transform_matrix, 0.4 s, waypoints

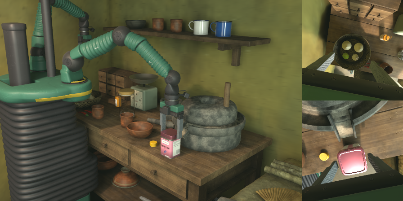R 268 -699 894, 0 0 -100, 0 -100 0, 93. L 421 278 1124, 0 0 -100, 0 -100 0, 110. Base. Camera -730 -1642 1471, 65 70 -29, 74 -68 0
right matrix: 1.000 0.002 -0.003 0.268 0.002 -1.000 0.003 -0.699 -0.003 -0.003 -1.000 0.894; gripper: 0.093
left matrix: 1.000 0.000 -0.002 0.421 0.000 -1.000 0.002 0.278 -0.002 -0.002 -1.000 1.124; gripper: 0.110
base: 0.000 0.000 0.000

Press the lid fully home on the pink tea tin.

right matrix: 1.000 0.002 -0.002 0.268 0.002 -1.000 0.000 -0.699 -0.002 0.000 -1.000 0.914
left matrix: 1.000 0.000 -0.002 0.421 0.000 -1.000 0.001 0.278 -0.002 -0.001 -1.000 1.124
